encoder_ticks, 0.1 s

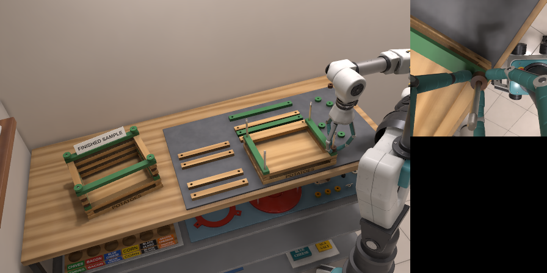R joints 63 76 -55 144 -94 96 97, 290 -232 92, 7 3 -100, -85 53 -5, 23, tips 0 -18 199, 16 8 200, -15 10 199. Torso joints 312. Base. Camera -151 800 1144, 55 -50 -66, -74 -67 -11
2763,2912,1421,3683,981,3135,3152,23,0,-18,199,16,8,200,-15,10,199,312,0,0,2048

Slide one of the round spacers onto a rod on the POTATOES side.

2763,2912,1421,3683,981,3136,3152,28,0,-20,199,19,11,200,-18,11,199,312,0,0,2048
